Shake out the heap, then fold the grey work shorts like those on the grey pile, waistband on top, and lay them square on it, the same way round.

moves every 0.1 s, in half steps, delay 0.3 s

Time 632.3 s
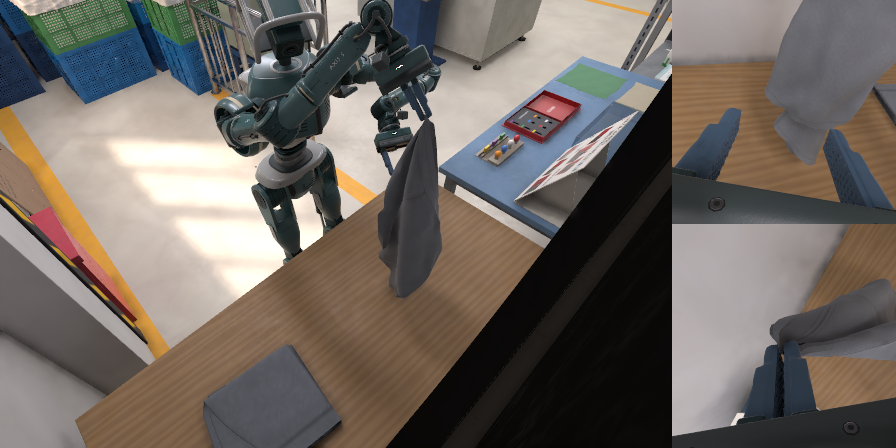C550 R539620422550573453416555496004e457630430 L540702467527546415405500470070e570686573

hold
hold
hold
hold
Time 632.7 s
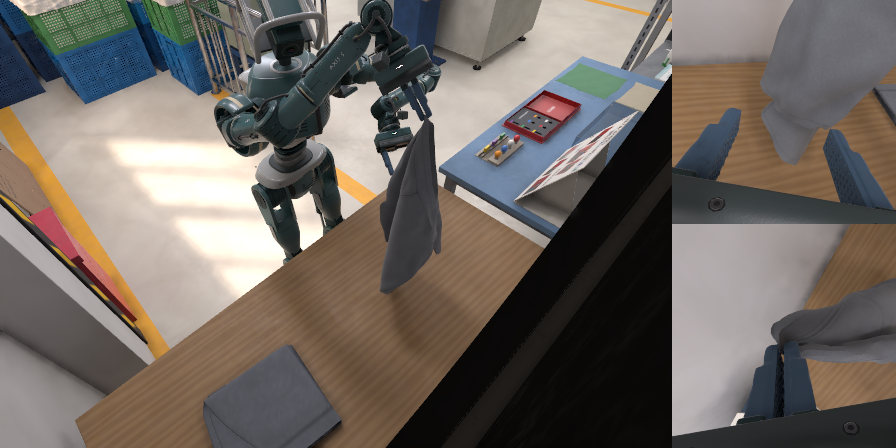C550 R539620422550573453416555496004e457630430 L540702467527546415405500470070e570686573

hold
hold
hold
hold
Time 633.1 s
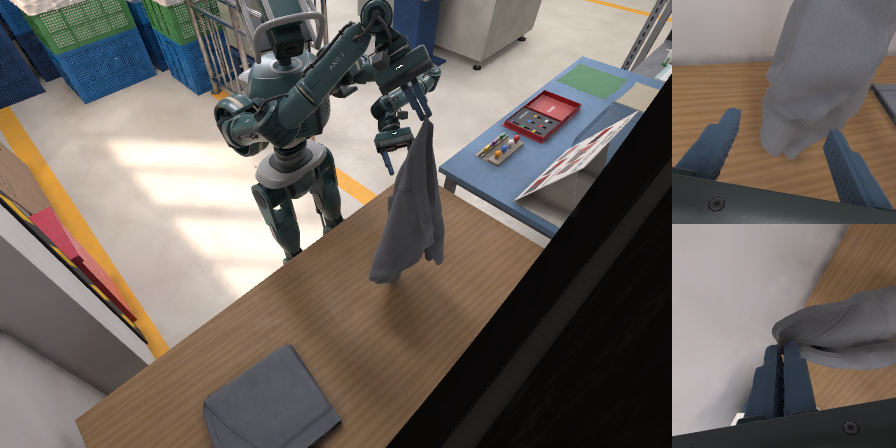C550 R539620422550573453416555496004e457630430 L540702467527546415405500470070e570686573

hold
hold
hold
hold
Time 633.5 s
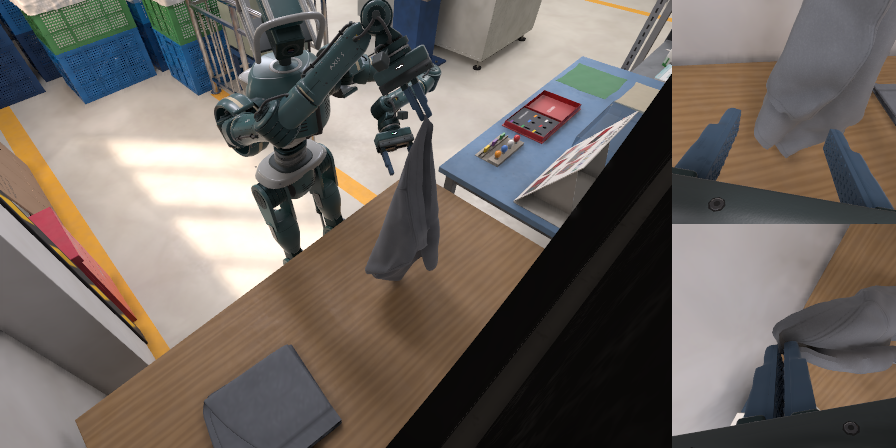C550 R539620422550573453416555496004e457630430 L540702467527546415405500470070e570686573

hold
hold
hold
hold
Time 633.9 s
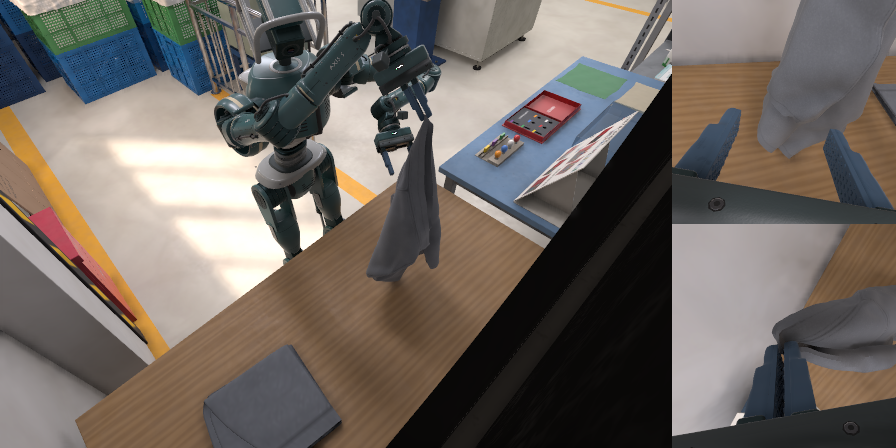C550 R539620422550573453416555496004e457630430 L540702467527546415405500470070e570686573

hold
hold
hold
R497498500494492506500
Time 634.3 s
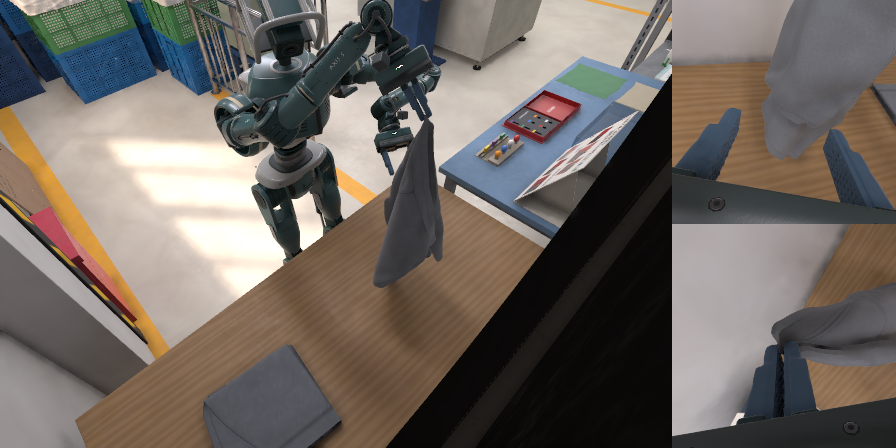C550 R539620422550573453416555496004e457630430 L540702467527546415405500470070e570686573

R497498500488482511500
R499498499486476514500
R499498499486476514500
R497498497486476514500
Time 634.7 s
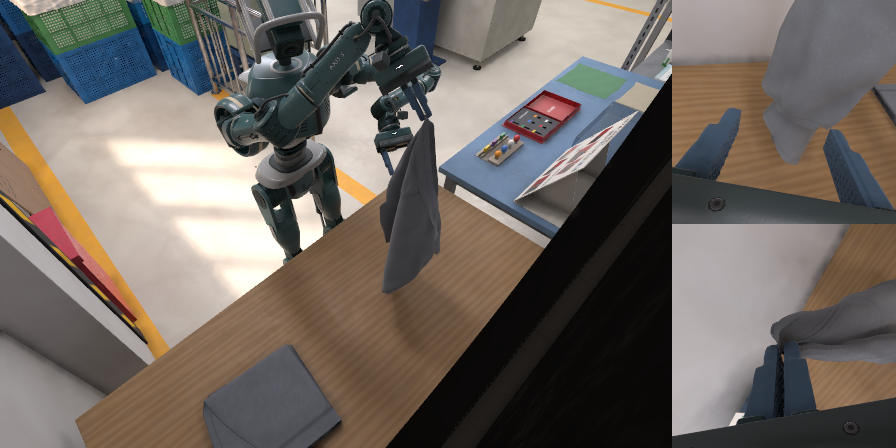C550 R539620422549573453416553494004e457630430 L540702467527546415405500470070e570686573

R497498500484476515500
R497498500484476515500
R497498500486478514500
R499498499486478514500
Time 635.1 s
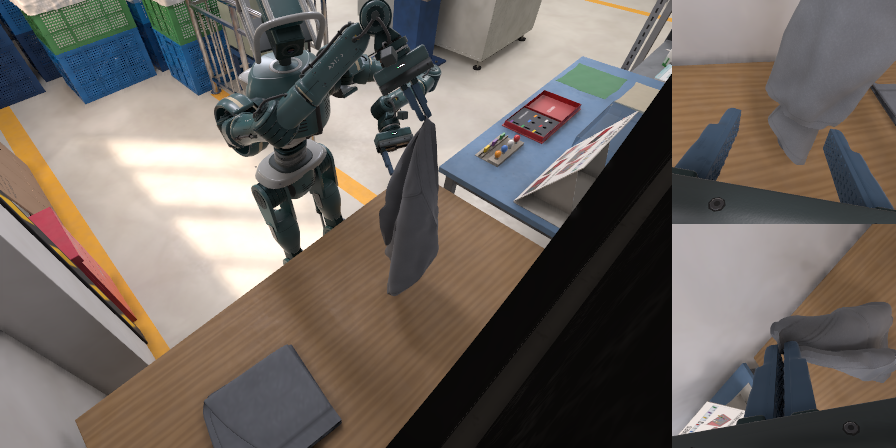C550 R539620422550573454413542474004e456629430 L540702467527546415405500470070e570686573

R499498499484476515500
R499498499484476515500
R496498498486476514500e489494497
R496498498486476514500
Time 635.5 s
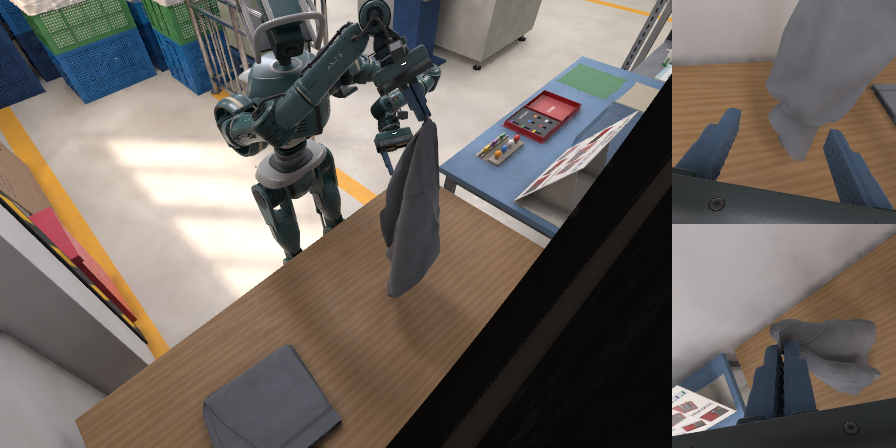C550 R538620422550573453415529455004e456629430 L540702467527546415405500470070e570686573

R496498498484476512500
R499500499484476515500
R499500499484478515500
R500498500486478514500
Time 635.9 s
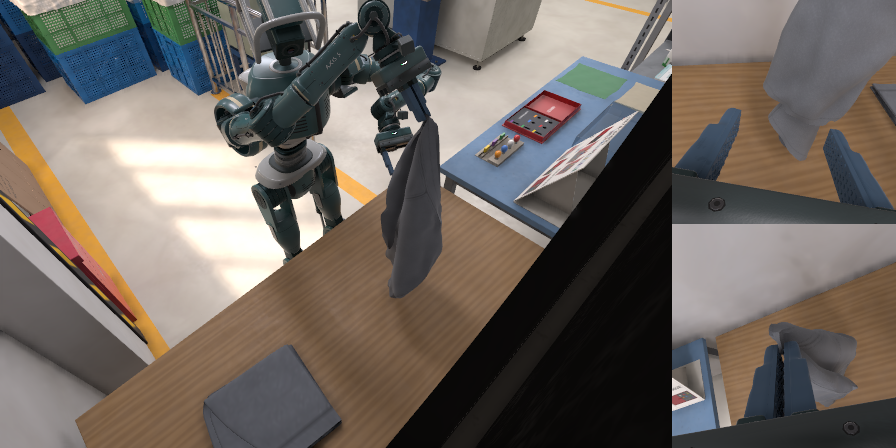C550 R538620421550573453422514438004e454628429 L540702467527546415405500470070e570686573

R499498499487478512500
R499498499491486508500
hold
hold
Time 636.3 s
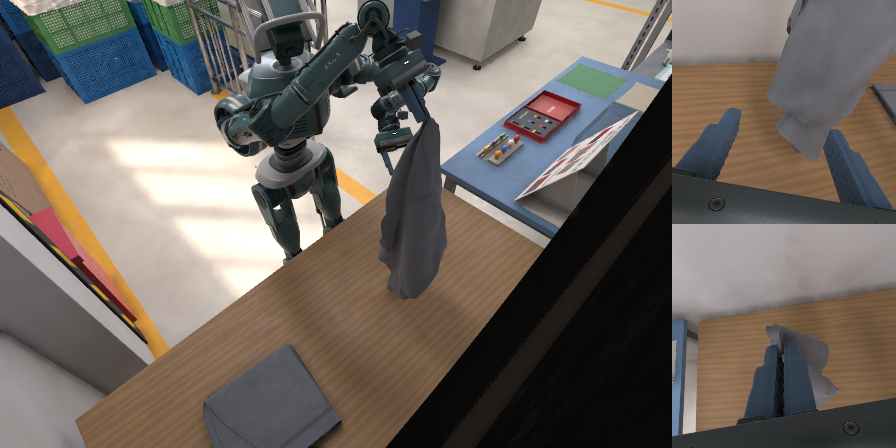C550 R538620421550573453433498426004e454628429 L540702467527546415405500470070e570686573

R499498501
hold
hold
hold
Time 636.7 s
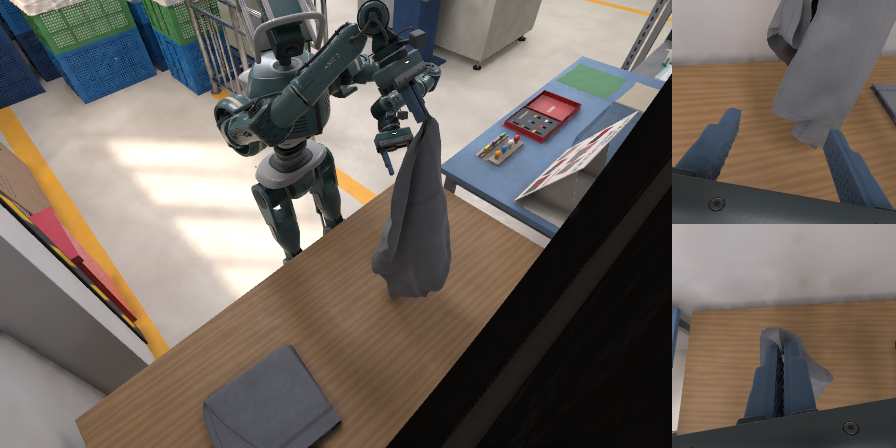C550 R538620421549573453438492422004e454628429 L540702467527546415405500470070e570686573

hold
hold
hold
hold
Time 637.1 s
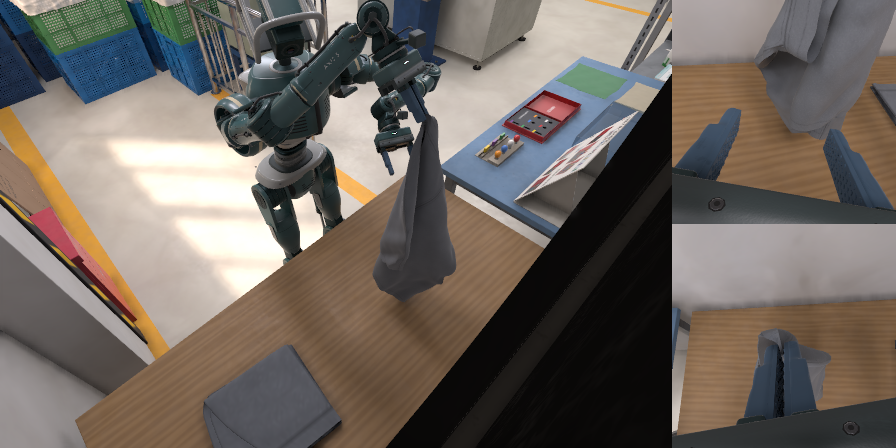C550 R537620421549573453438492422004e453628429 L540702467527546415405500470070e570686573

hold
hold
hold
hold
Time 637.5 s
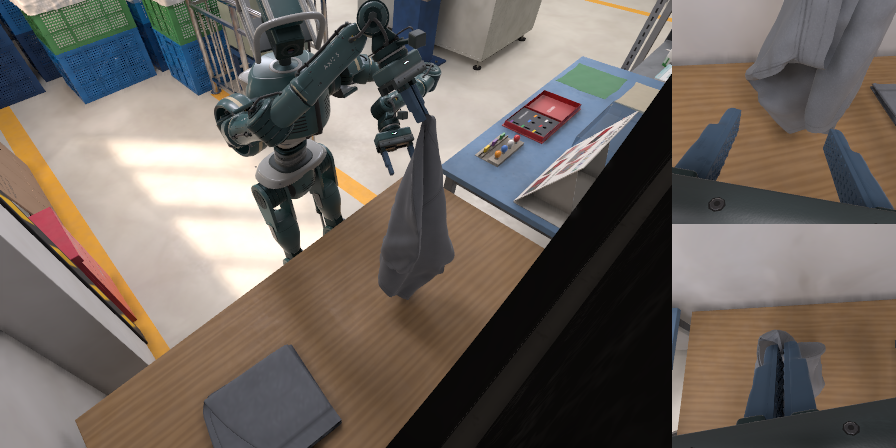C550 R537620421549573453438492422004e453628429 L540702467527546415405500470070e570686573

hold
hold
hold
hold
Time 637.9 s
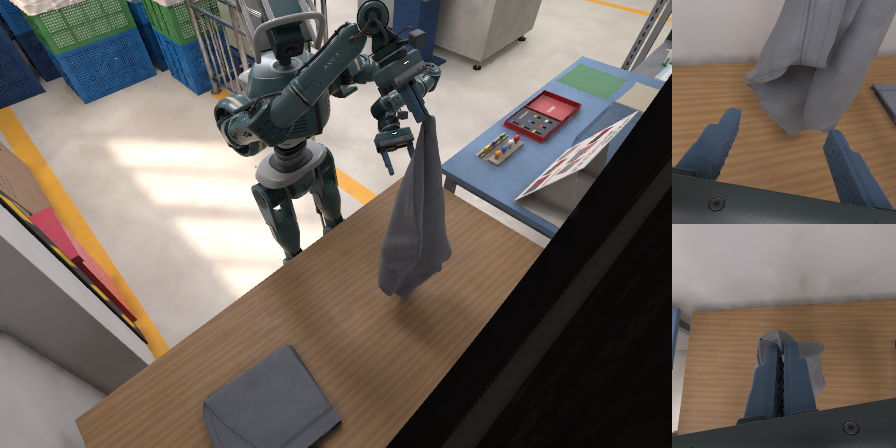C550 R537620421549573453438492422004e453628429 L540702467527546415405500470070e570686573

hold
hold
hold
hold
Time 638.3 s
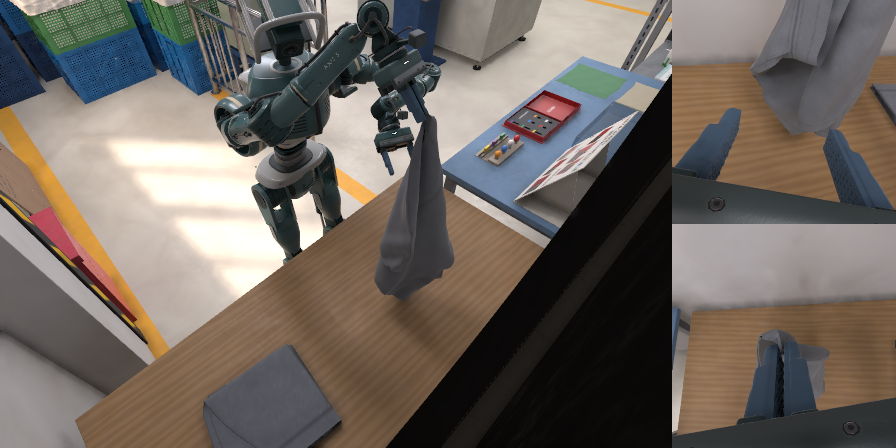C550 R537620421549573453438492422004e453628429 L540702467527546415405500470070e570686573

hold
hold
hold
hold
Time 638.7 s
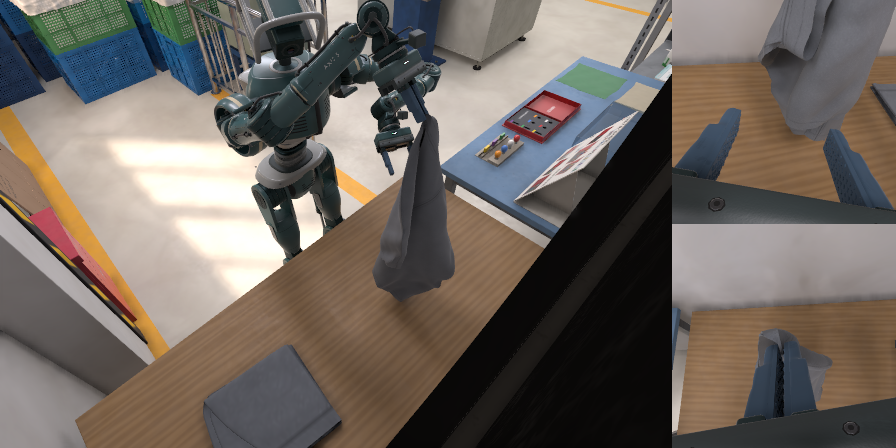C550 R537620421549573453438492422004e454628429 L540702467527546415405500470070e570686573

hold
hold
hold
hold
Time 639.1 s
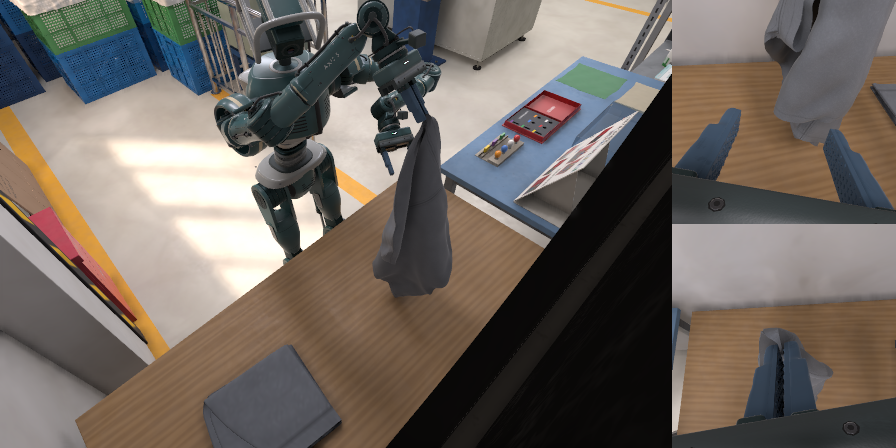C550 R537620421549573453438492422004e454628429 L540702467527546415405500470070e570686573

hold
hold
hold
hold
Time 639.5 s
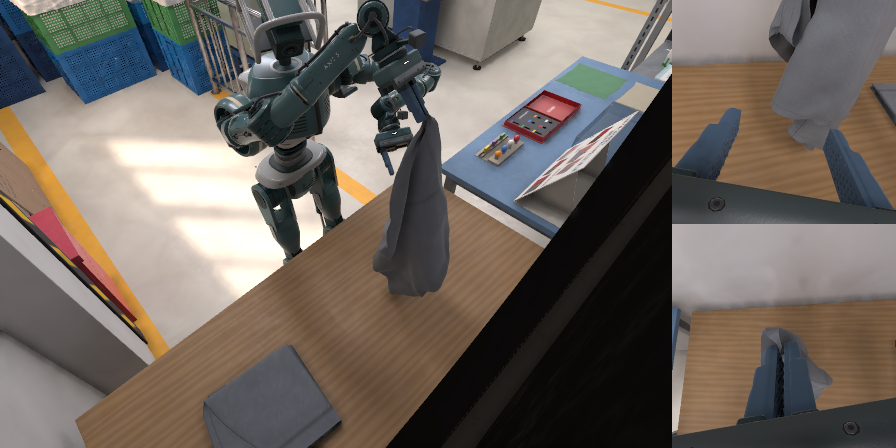C550 R537620421549573453438492422004e454628429 L540702467527546415405500470070e570686573

hold
hold
hold
hold
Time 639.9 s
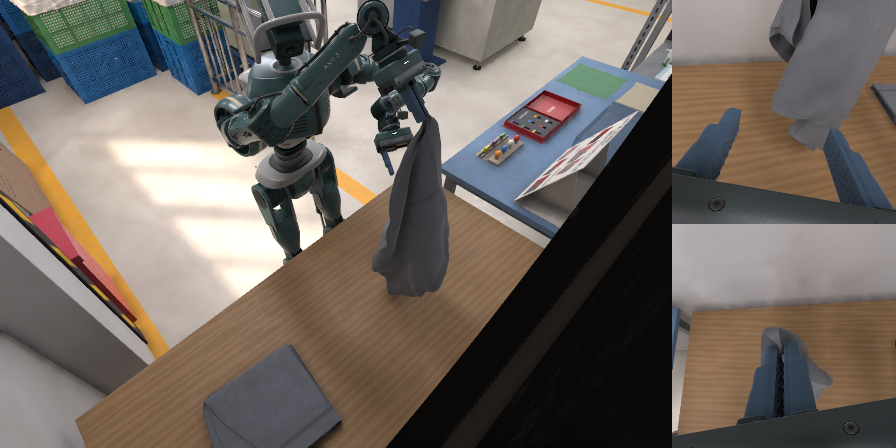C550 R537620421549573453438492422004e454628429 L540702467527546415405500470070e570686573

hold
hold
hold
hold
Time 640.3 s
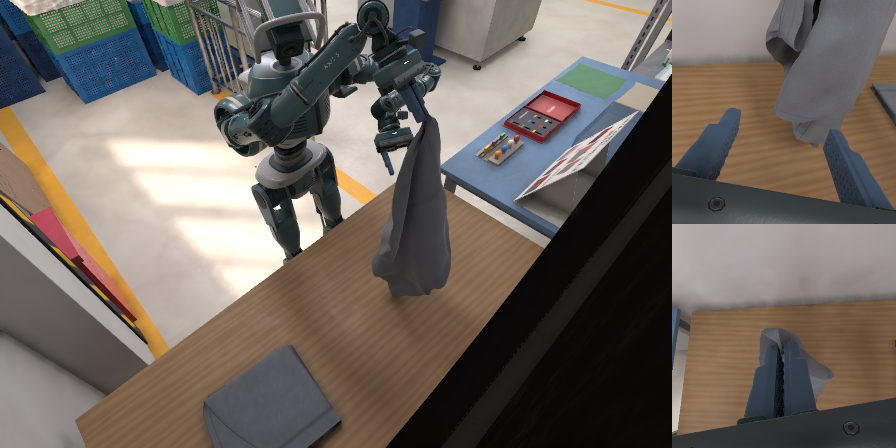C550 R537620421549573453438492422004e454628429 L540702467527546415405500470070e570686573

hold
hold
hold
hold
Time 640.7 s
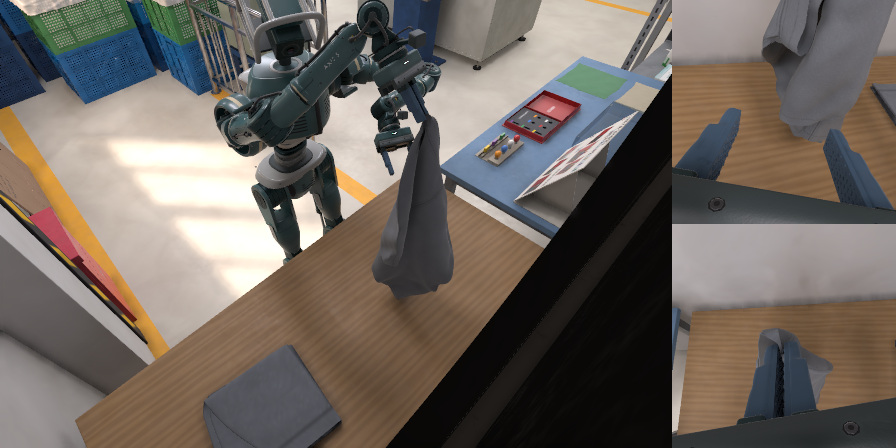C550 R537620421549573453438492422004e454628429 L540702467527546415405500470070e570686573

hold
hold
hold
hold
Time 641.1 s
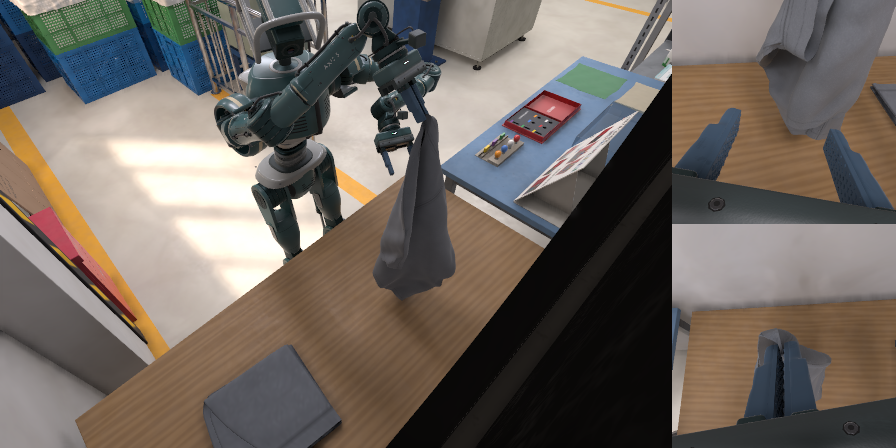C550 R537620421549573453438492422004e454628429 L540702467527546415405500470070e570686573

hold
hold
hold
hold
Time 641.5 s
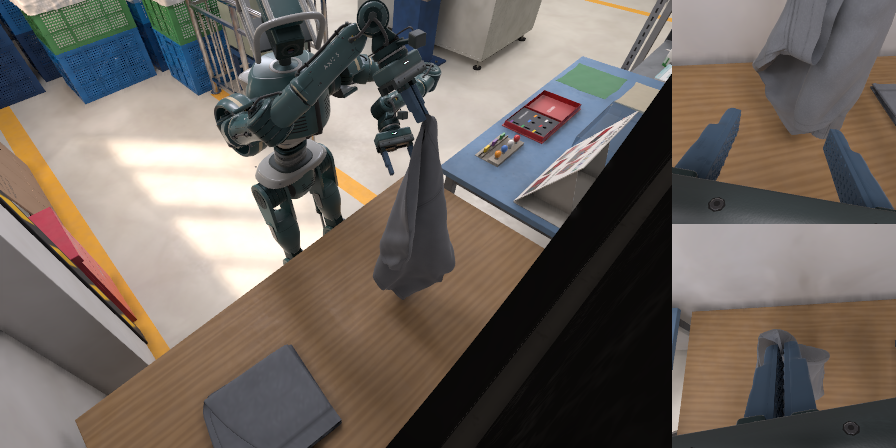C550 R537620421549573453438492422004e454628429 L540702467527546415405500470070e570686573

hold
hold
hold
hold
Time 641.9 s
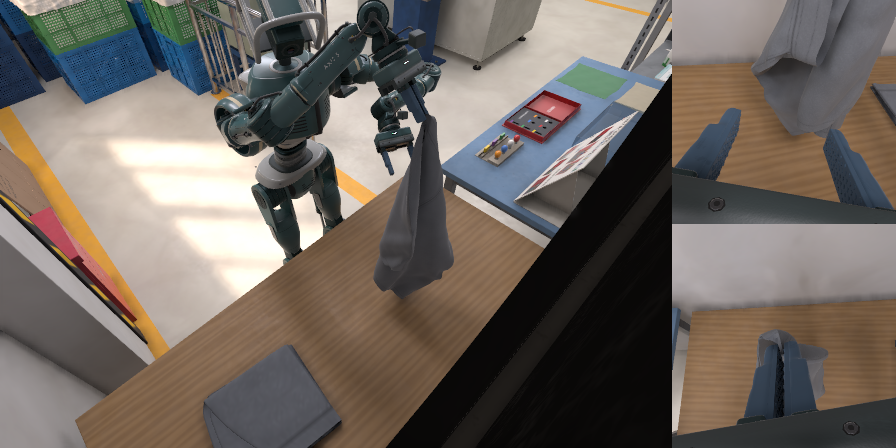C550 R537620421549573453438492422004e454628429 L540702467527546415405500470070e570686573

hold
hold
hold
hold
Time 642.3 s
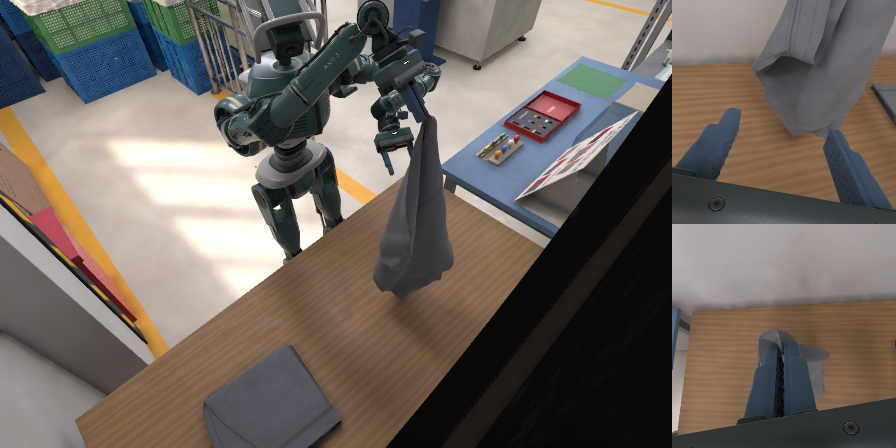C550 R537620421549573453438492422004e454628429 L540702467527546415405500470070e570686573

hold
hold
hold
hold
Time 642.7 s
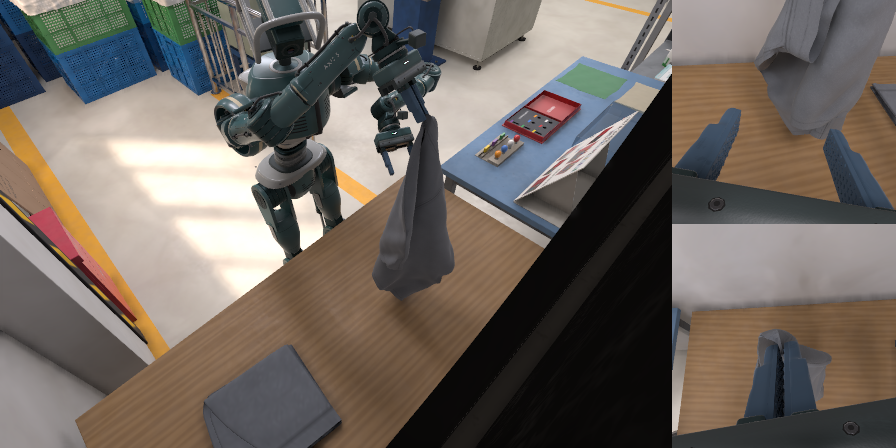C550 R537620421549573453438492422004e454628429 L540702467527546415405500470070e570686573

hold
hold
hold
hold
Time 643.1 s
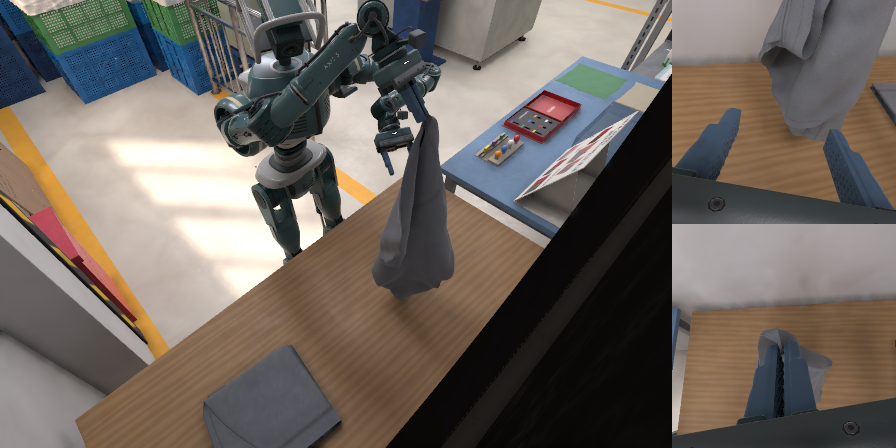C550 R537620421549573453438492422004e454628429 L540702467527546415405500470070e570686573

hold
hold
hold
hold
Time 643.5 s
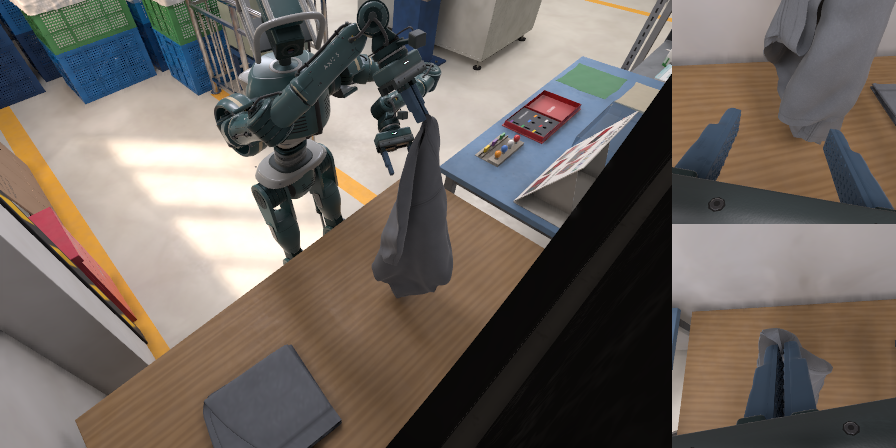C550 R537620421549573453438492422004e454628429 L540702467527546415405500470070e570686573

hold
hold
hold
hold
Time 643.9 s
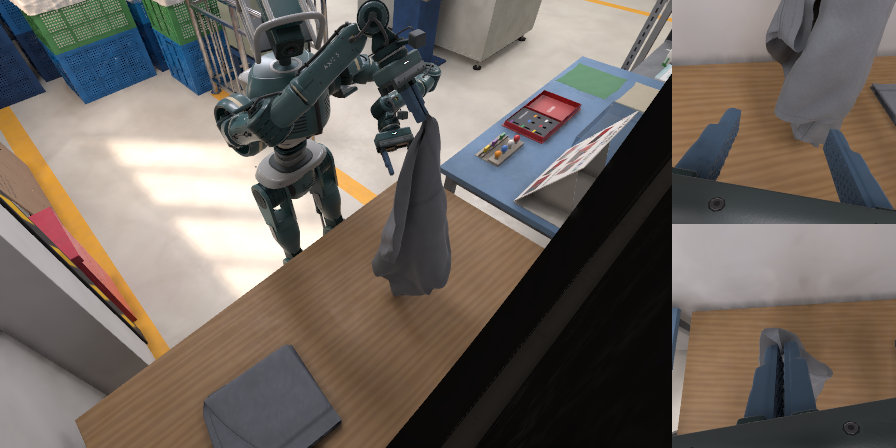C550 R537620421549573453438492422004e454628429 L540702467527546415405500470070e570686573

hold
hold
hold
hold
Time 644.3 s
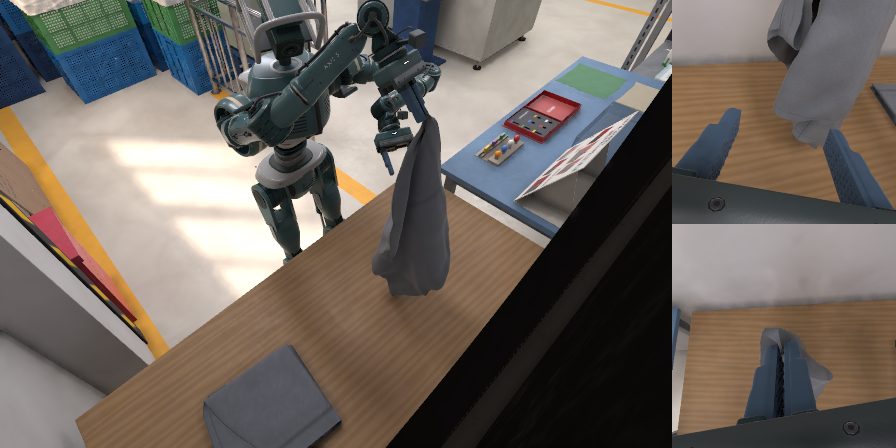C550 R537620421549573453438492422004e454628429 L540702467527546415405500470070e570686573

L516498485496508498497
L532496470493518498493
L542496466493522498500e501480530
L540494467490524498497
L538496467490524498500
L536496466490522498500
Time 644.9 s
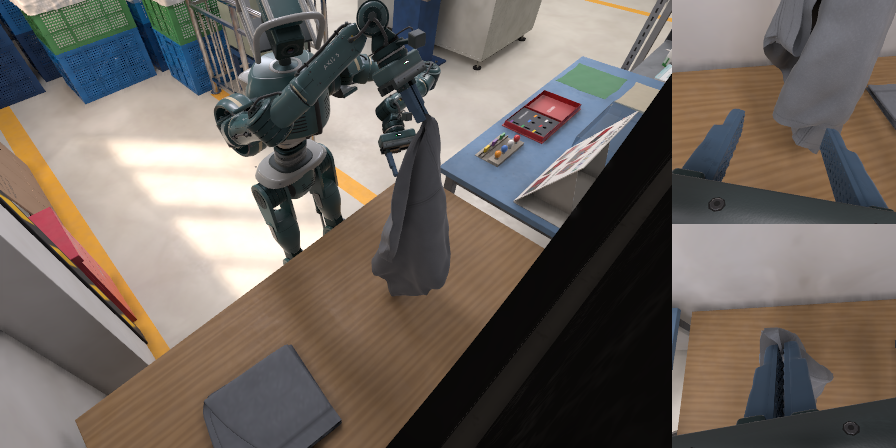C550 R537620421550573453438492422004e453628429 L544702464522543413403500475063e569685576

L528496460492520500500
L518496455490520501496
L511498454490518501500
L510498455492518500500
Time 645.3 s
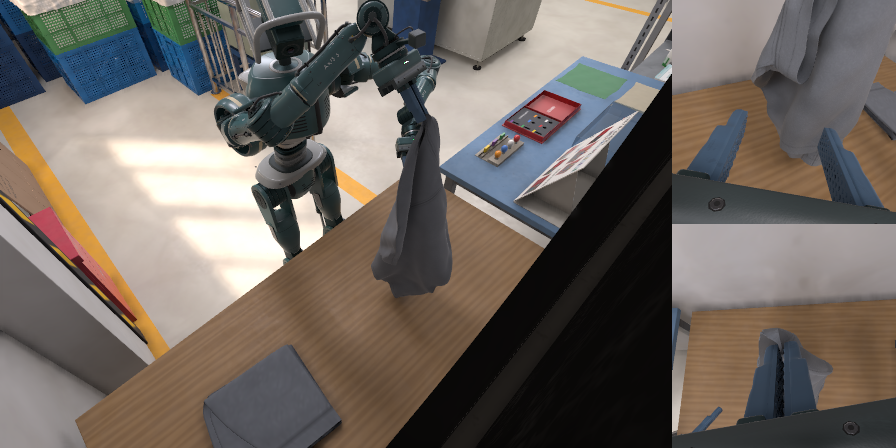C550 R537620421550573453438492422004e453628429 L552701456507537407400500492060e570681579

L508498454492518500500
L511498456492516500500
L509500475494510500500
L506498492497502500497
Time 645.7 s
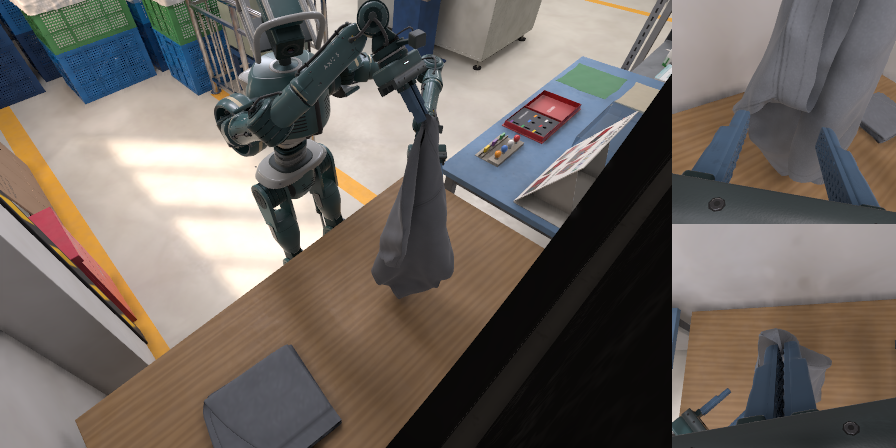C550 R537620421549573453438492422004e453628429 L555700447494531405400500506056e571678572

L501500501500500500497
hold
hold
hold
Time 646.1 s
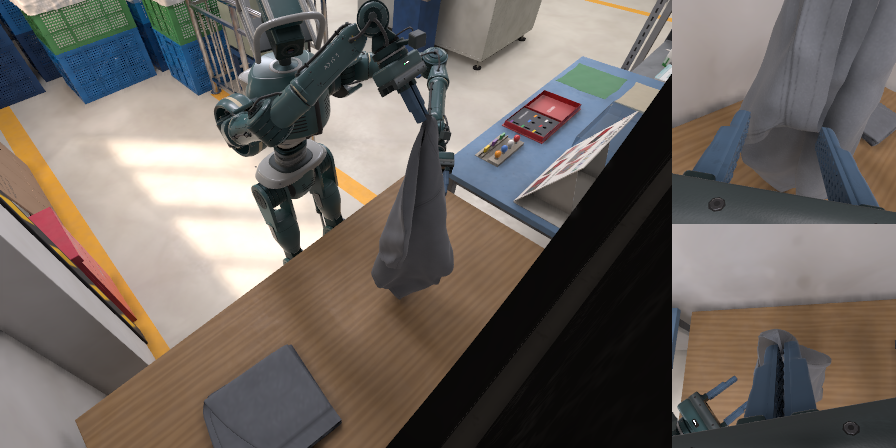C550 R537620420549573453438492422004e453628429 L557700441486527405401500514055e572670566

hold
hold
hold
hold
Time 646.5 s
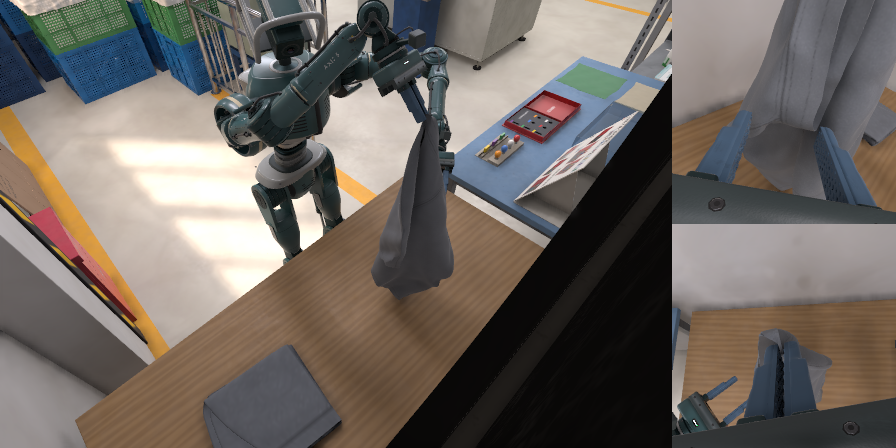C550 R537620421549573453438492422004e453628429 L557700441487527405401500514053e572669566

L499498501
hold
hold
hold
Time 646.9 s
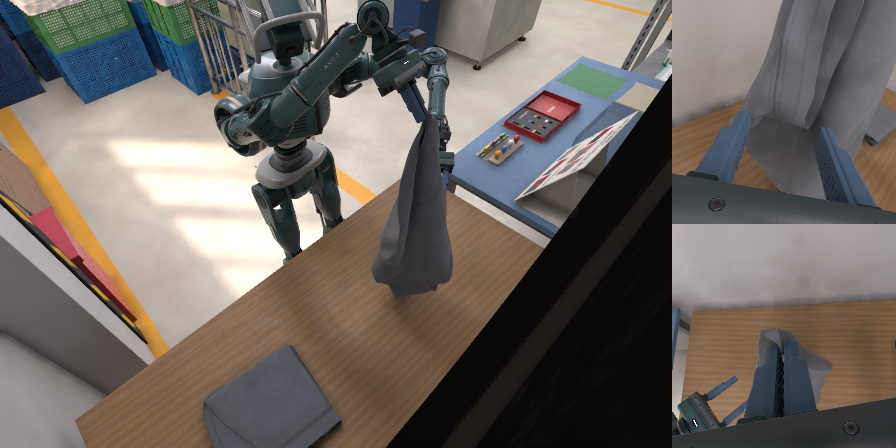C550 R537620421549573453438492422004e453628429 L557700441487527405401500514053e572669566

hold
hold
hold
hold
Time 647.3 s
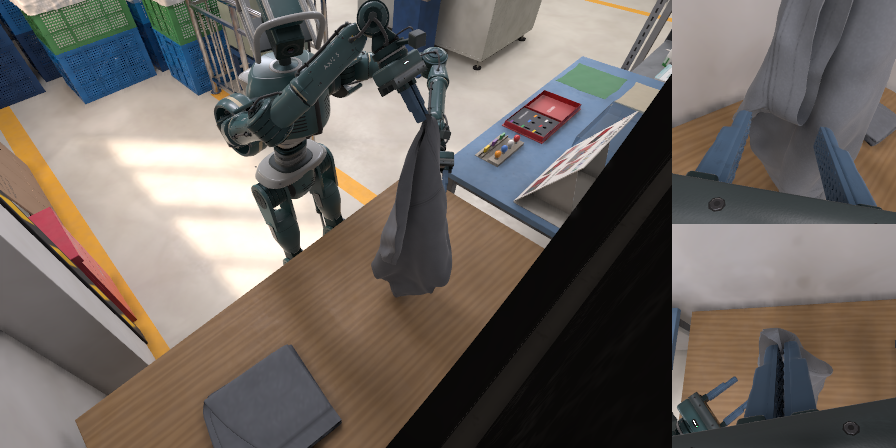C550 R537620421549573453438492422004e453628429 L557700441487527405401500514053e572669566

hold
hold
hold
hold
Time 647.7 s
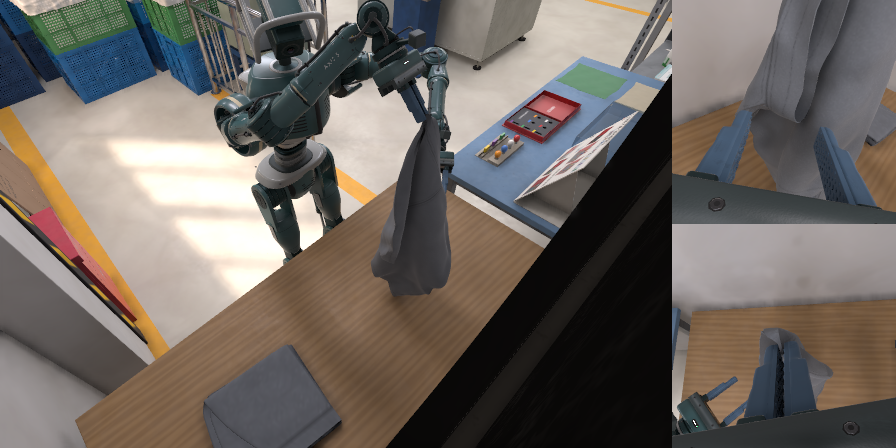C550 R537620421549573453438492422004e453628429 L557700441487527405401500514053e572669566

hold
hold
hold
hold
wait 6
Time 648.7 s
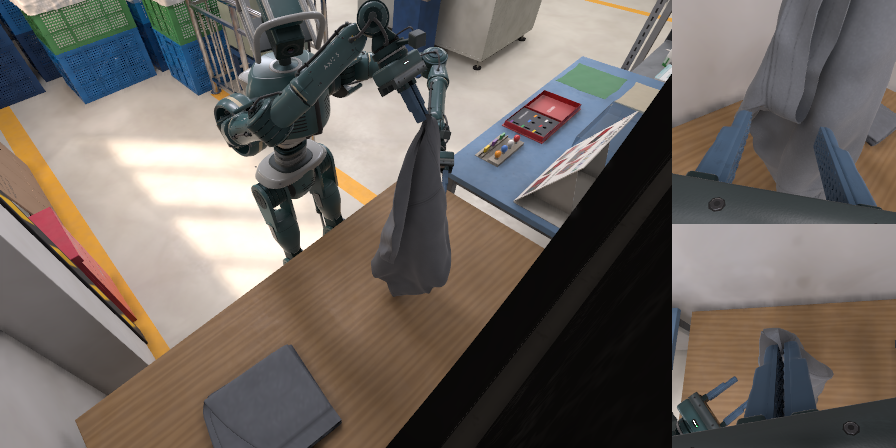C550 R537620421549573453438492422004e453628429 L557700441487527405401500514053e572669566

hold
hold
hold
hold
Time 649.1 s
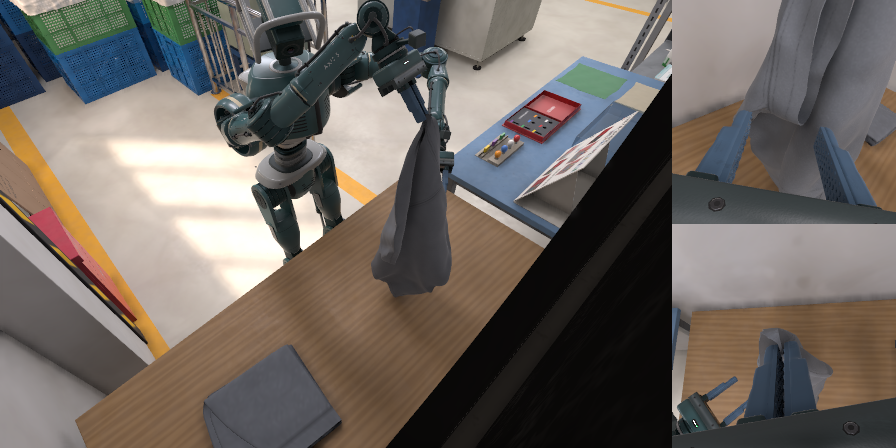C550 R537620421549573453438492422004e453628429 L557700441487527405401500514053e572669566

hold
hold
hold
hold
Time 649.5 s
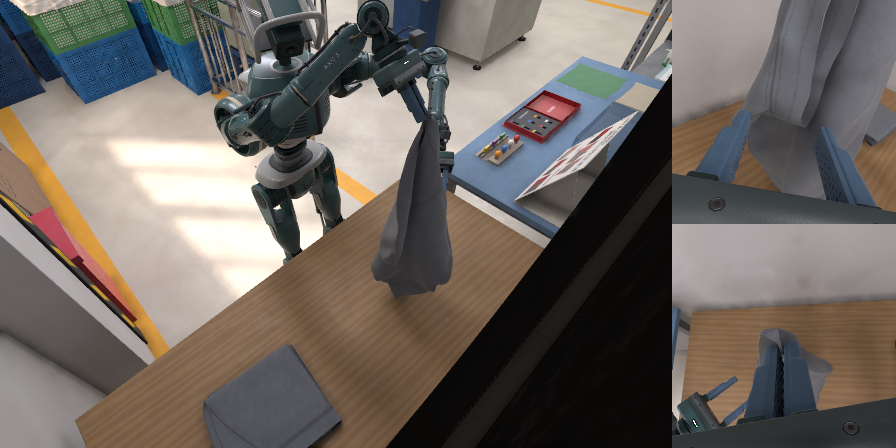C550 R537620421549573453438492422004e453628429 L557700441487527405401500514053e572669566

hold
hold
hold
hold
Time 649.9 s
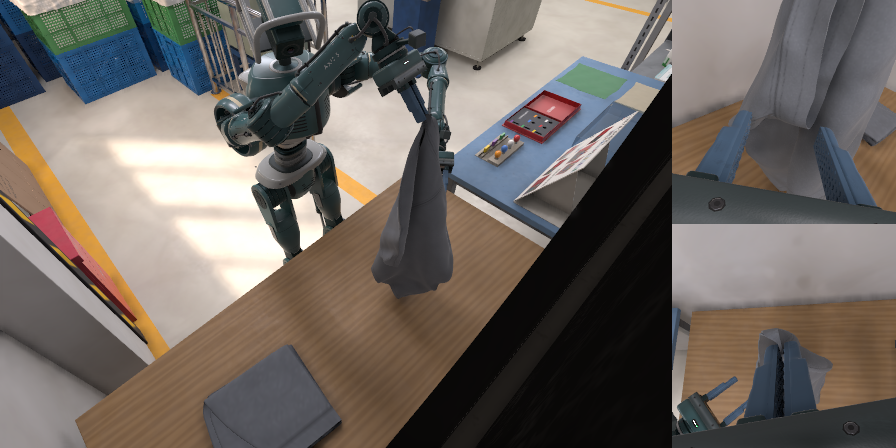C550 R537620421549573453438492422004e453628429 L557700441487527405401500514053e572669566

hold
hold
hold
hold
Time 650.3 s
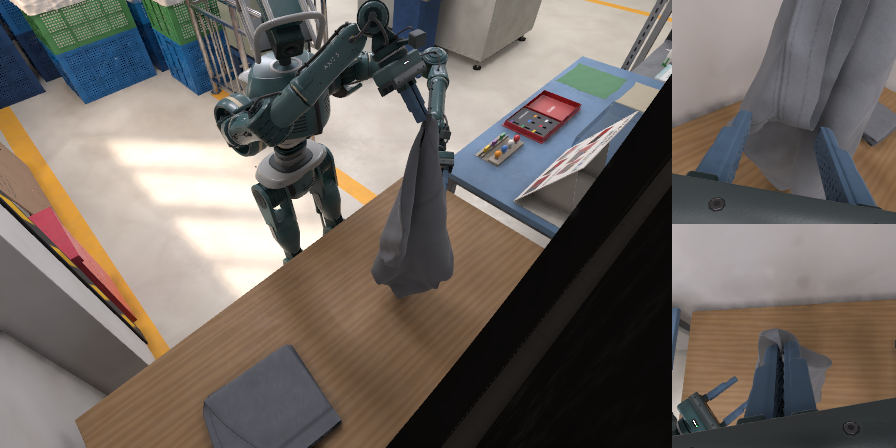C550 R537620421549573453438492422004e453628429 L557700441487527405401500514053e572669566

hold
hold
hold
hold
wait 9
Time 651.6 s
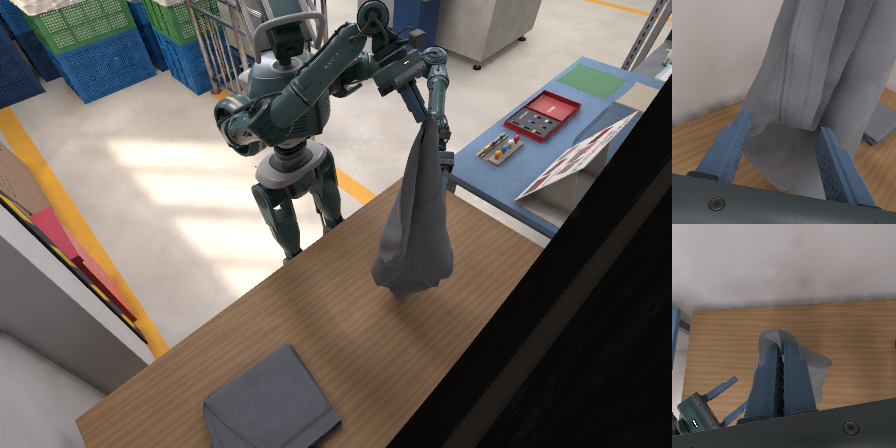C550 R537620421549573453438492422004e453628429 L557700441487527405401500514053e572669566

hold
hold
hold
hold
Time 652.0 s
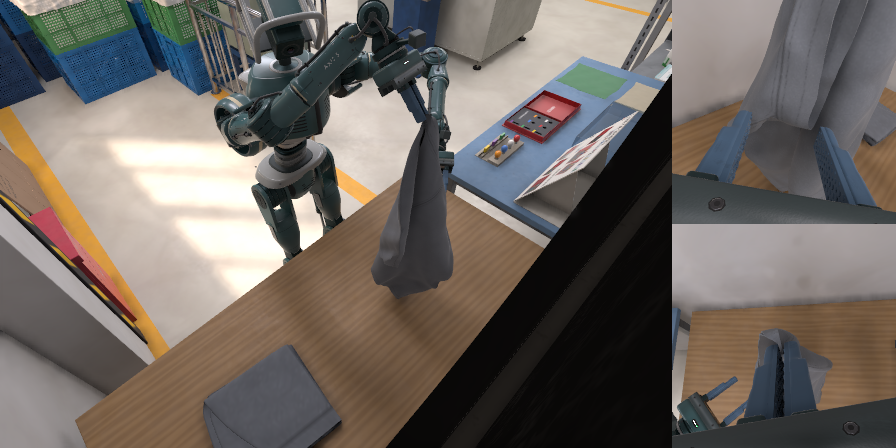C550 R537620421549573453438492422004e453628429 L557700441487527405401500514053e572669566

hold
hold
hold
hold
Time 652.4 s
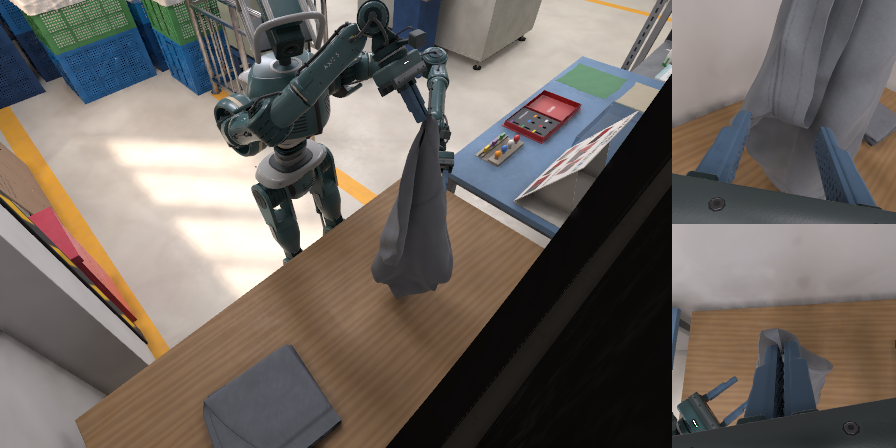C550 R537620421549573453438492422004e453628429 L557700441487527405401500514053e572669566

hold
hold
hold
hold
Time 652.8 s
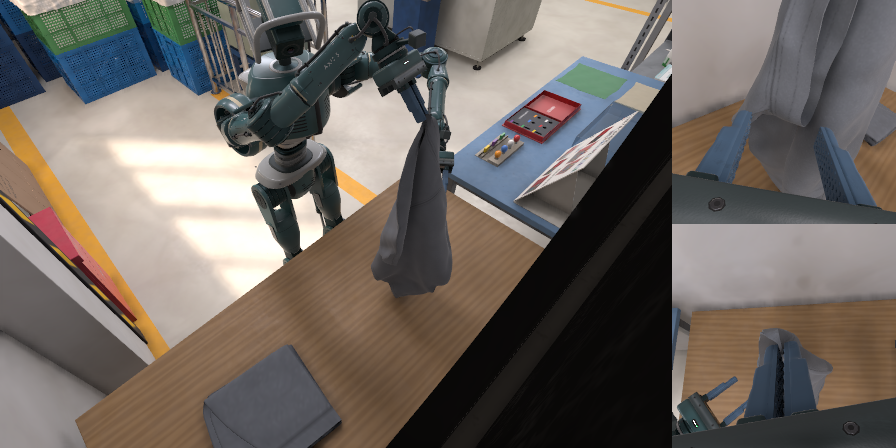C550 R537620421549573453438492422004e453628429 L557700441487527405401500514053e572669566

hold
hold
hold
hold
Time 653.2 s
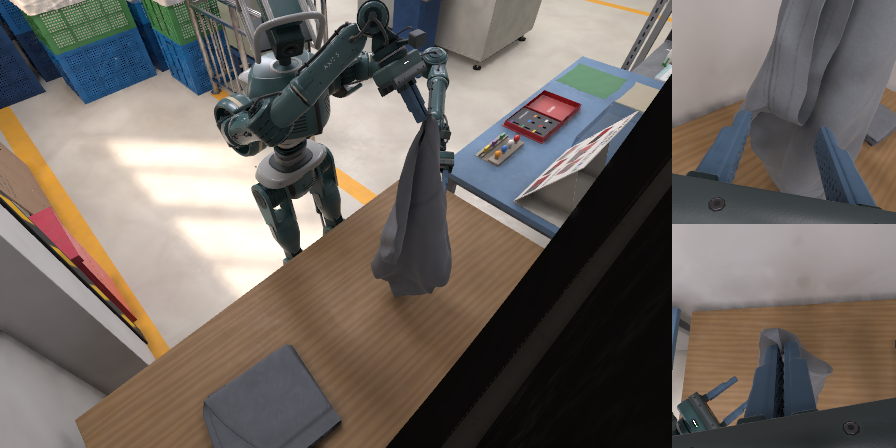C550 R537620421549573453438492422004e453628429 L557700441487527405401500514053e572669566

hold
hold
hold
hold
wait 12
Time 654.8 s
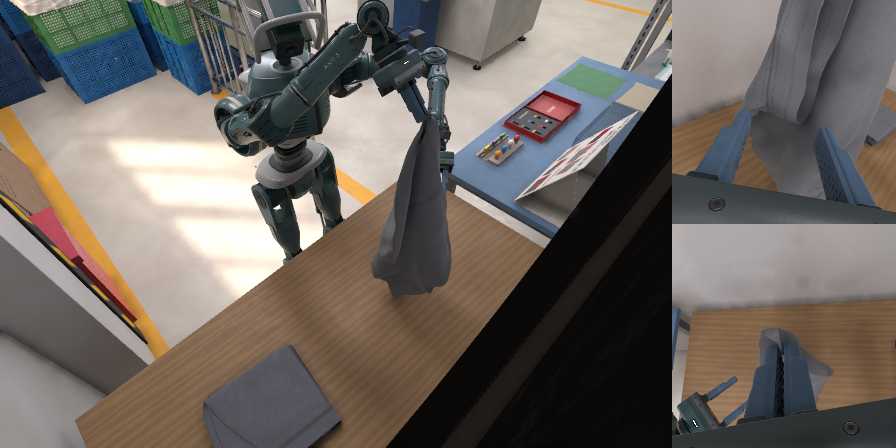C550 R537620421549573453438492422004e453628429 L557700441487527405401500514053e572669566

hold
hold
hold
hold
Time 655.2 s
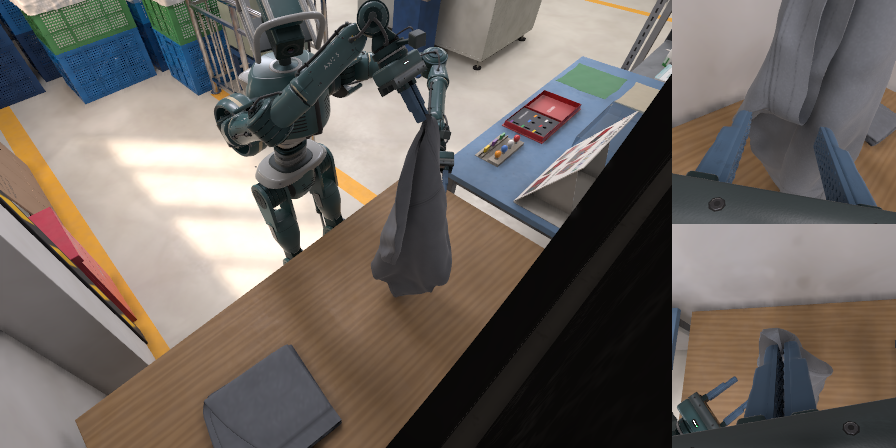C550 R537620421549573453438492422004e453628429 L557700441487527405401500514053e572669566

hold
hold
hold
hold
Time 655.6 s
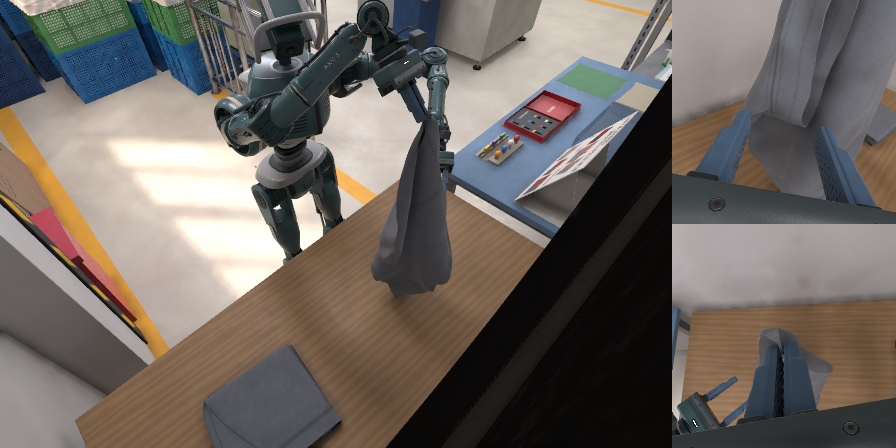C550 R537620421549573453438492422004e453628429 L557700441487527405401500514053e572669566

hold
hold
hold
hold
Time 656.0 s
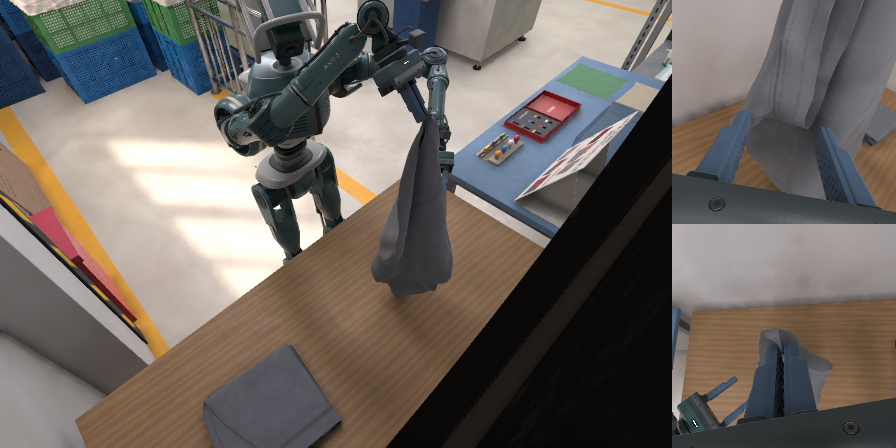C550 R537620421549573453438492422004e453628429 L557700441487527405401500514053e572669566

hold
hold
hold
hold
